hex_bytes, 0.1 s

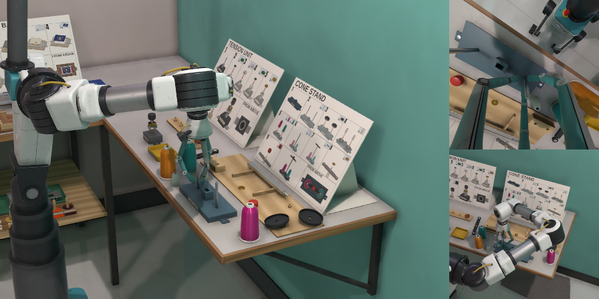R -77 988 1957, 0 100 0, -45 0 89, 18, tips 0 -16 200, 13 8 200, -14 8 199. Base. Camera 1037, 0 41 91, 100 0 0

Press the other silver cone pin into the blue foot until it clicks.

8118177DA800800800E4A800800800800800800800800800800800800
